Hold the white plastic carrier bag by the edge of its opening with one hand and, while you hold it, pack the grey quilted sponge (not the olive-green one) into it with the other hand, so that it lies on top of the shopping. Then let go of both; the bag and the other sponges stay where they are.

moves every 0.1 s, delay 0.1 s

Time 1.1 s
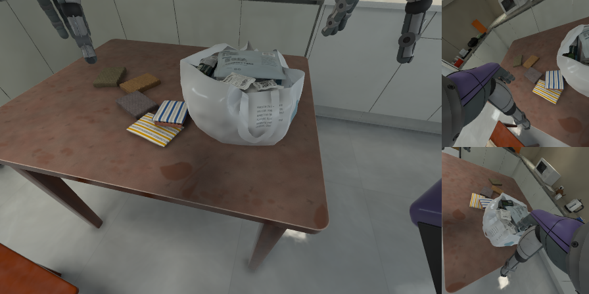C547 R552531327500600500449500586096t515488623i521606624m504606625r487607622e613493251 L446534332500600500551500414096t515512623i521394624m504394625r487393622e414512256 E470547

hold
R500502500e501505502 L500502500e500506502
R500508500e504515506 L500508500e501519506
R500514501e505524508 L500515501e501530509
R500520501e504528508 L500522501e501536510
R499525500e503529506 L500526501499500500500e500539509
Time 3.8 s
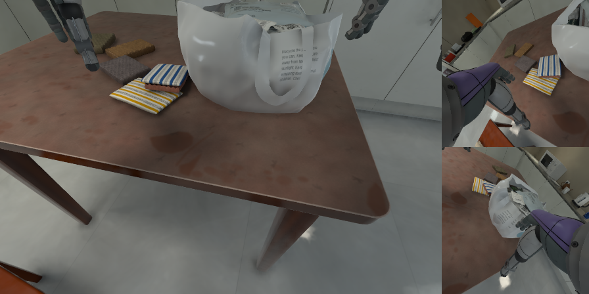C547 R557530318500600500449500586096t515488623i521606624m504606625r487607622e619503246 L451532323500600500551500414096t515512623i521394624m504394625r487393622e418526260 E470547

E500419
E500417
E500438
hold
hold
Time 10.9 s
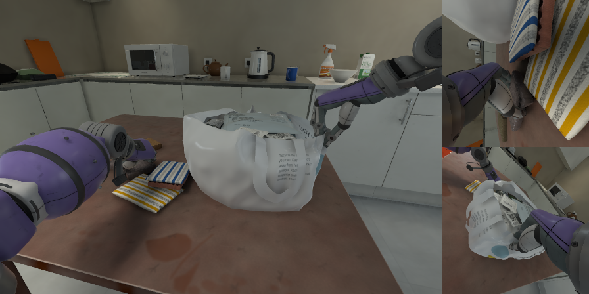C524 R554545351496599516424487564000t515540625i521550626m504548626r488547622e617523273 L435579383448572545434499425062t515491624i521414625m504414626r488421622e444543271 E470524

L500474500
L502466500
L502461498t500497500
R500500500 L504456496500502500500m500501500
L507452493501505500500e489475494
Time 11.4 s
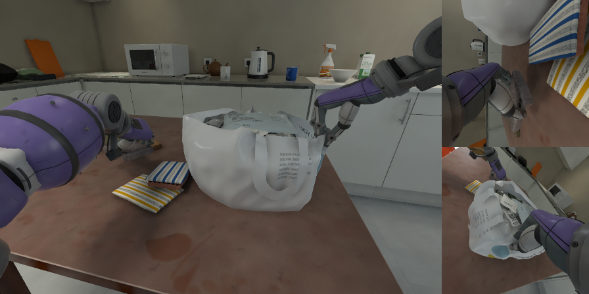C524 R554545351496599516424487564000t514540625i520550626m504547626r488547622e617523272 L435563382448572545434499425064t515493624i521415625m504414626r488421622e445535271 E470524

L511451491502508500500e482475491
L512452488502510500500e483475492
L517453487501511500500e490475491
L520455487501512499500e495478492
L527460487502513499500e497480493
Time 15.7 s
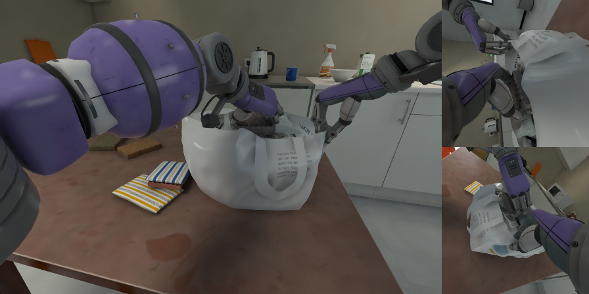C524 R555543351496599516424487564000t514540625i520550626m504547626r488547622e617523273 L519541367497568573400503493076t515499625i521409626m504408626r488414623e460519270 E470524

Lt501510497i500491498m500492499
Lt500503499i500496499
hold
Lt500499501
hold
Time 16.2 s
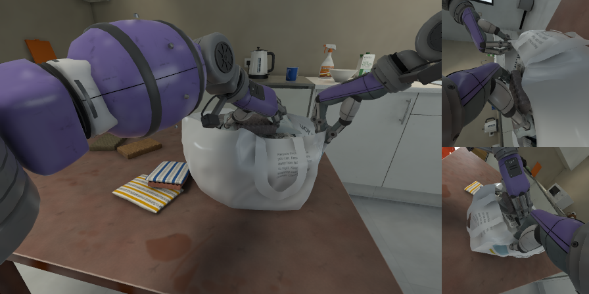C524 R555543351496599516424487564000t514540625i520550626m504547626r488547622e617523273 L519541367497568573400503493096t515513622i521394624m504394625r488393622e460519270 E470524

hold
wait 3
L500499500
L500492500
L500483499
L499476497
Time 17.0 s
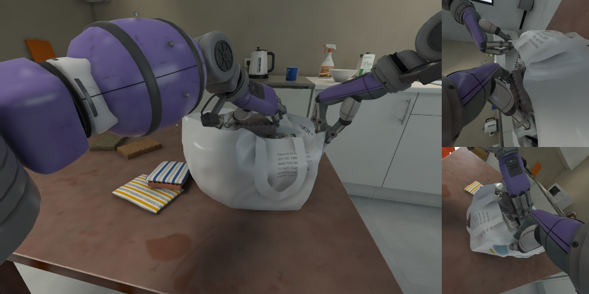C524 R555543351496599516424487564000t514540625i520550626m504547626r488547622e617523273 L518539367497568573400503493096t515512623i521394624m504394625r488393622e461517269 E470524

L497471496
L494467492
L492465488
L490465486e490477489
L490469484
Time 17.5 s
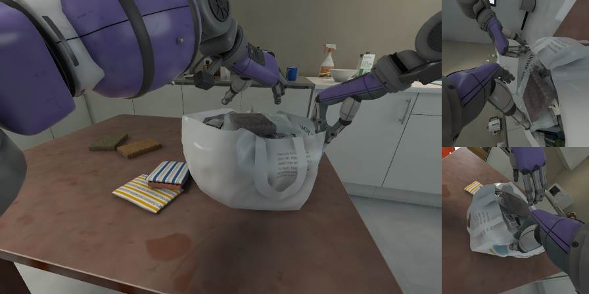C524 R555543351496599516424487564000t514540625i520550626m504547626r488547622e617523273 L516524364497568573400503493096t515512623i521394624m504394625r488393622e461511267 E470524

L489473483
L489476484
L491481486
L492484488
L495491493
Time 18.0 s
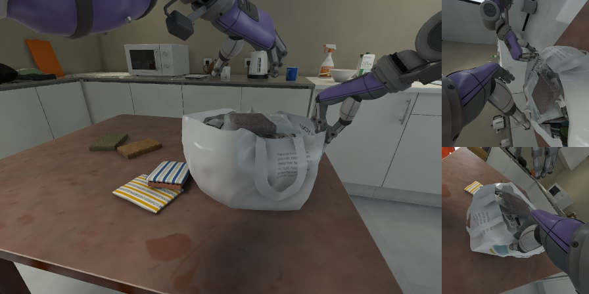C524 R555543351496599516424487564000t514540625i520550626m504547626r488547622e617523273 L511510355497568574400503493096t515512623i521394624m504394625r488393622e453502262 E470524

hold
L501500500
hold
hold
Rt502517494i500491497m500497498r500502500
Rt501503497i501504500m500508500r500507500
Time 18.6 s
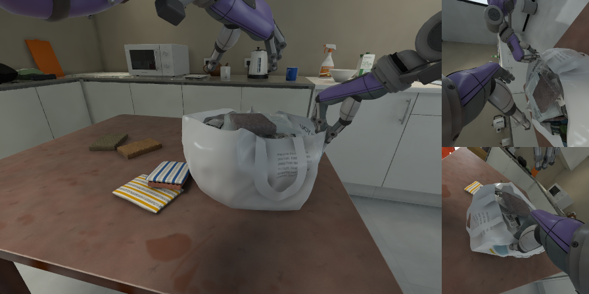C524 R555543351496599516424487564000t514540625i520550626m504548626r488547622e617523273 L510507353497568573400503493096t515512623i521394624m504394625r488393622e452500261 E470524

Rt501487499i501517500m500519500r500518500
Rt500480500i500520501m500521502r500519500
Rt500480501i500516500m500513500
Rt500490500i500509499m500509499r500509500
Ri500503499r500506500
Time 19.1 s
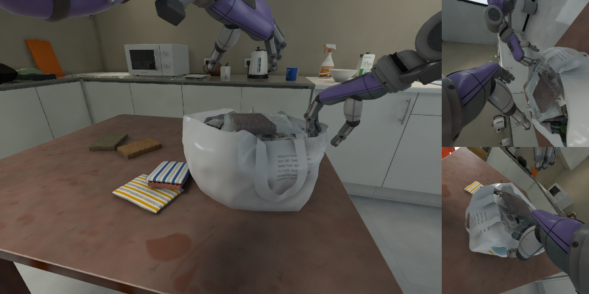C524 R555543351496599516424487564032t515522625i521570626m504568626r488568622e617523273 L510507353497568573400503493096t515512623i521394624m504394625r488393622e452500261 E470524

hold
hold
hold
R500495500t500501500
R500487500
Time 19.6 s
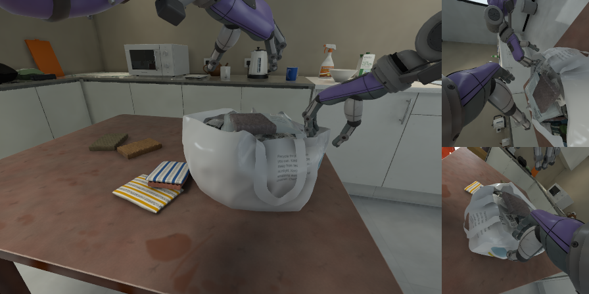C524 R555542351496599516424487564037t515521624i521572625m504573625r488573622e617523273 L510507353497568573400503493096t515512623i521394624m504394625r488393622e452500261 E470524

R501477499
R503469497
R508465493
R515466488
R520468484
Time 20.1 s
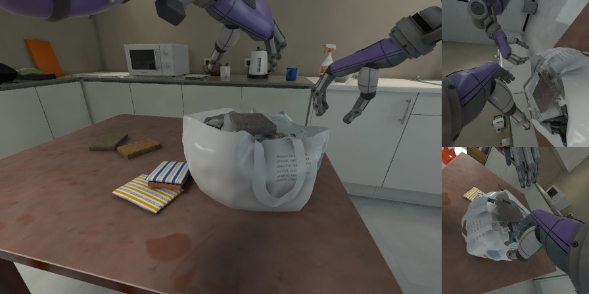C524 R557528349496599516425486564036t515522624i521572625m504573625r488573622e615524278 L510507353497568573400503493096t515512623i521394624m504394625r488393622e452500261 E470524

R522471483
R520477484
R518481486
R512487490
R506494495
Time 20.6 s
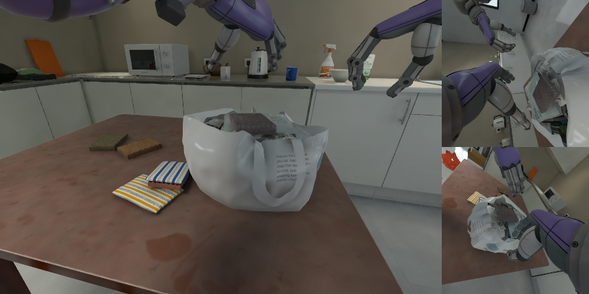C524 R567515341495599516425486564036t515522624i521572625m504573625r488573622e616520273 L510507353497568573400503493096t515512623i521394624m504394625r488393622e452500261 E470524

hold
hold
hold
hold
hold
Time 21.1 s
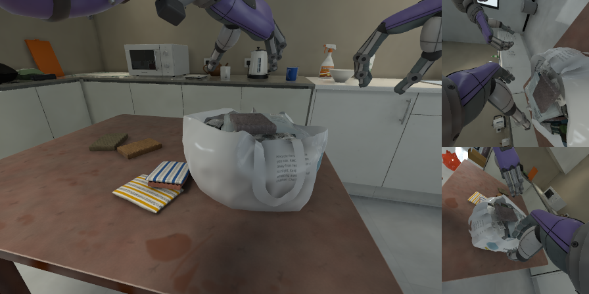C524 R568514340496599516425486564036t515522624i521572625m504573625r488573622e616519272 L510507353497568573400503493096t515512623i521394624m504394625r488393622e452500261 E470524

hold
hold
hold
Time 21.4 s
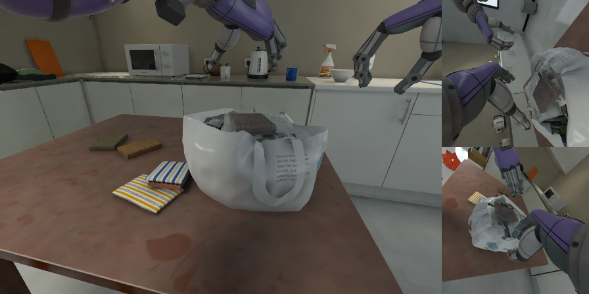C524 R568514340496599516425487564036t515522624i521572625m504573625r488573622e616519272 L510507353497568573400503493096t515512623i521394624m504394625r488393622e452500261 E470524

hold
hold
hold
hold
hold
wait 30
done
